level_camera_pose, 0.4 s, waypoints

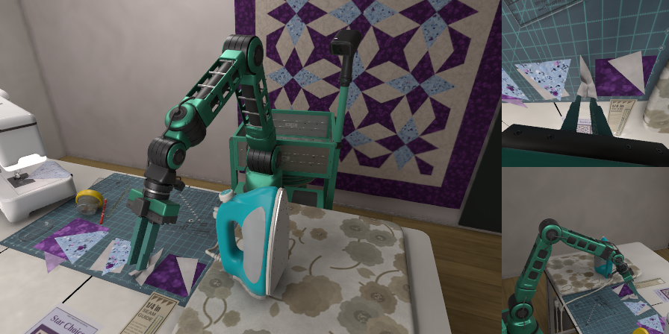R -278 533 556, -28 88 -39, 82 1 -57, 22. Camera 575, 0 45 89, 100 1 0
R431633389472588461582501443022

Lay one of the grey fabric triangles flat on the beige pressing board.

R430639388472588460583501444022
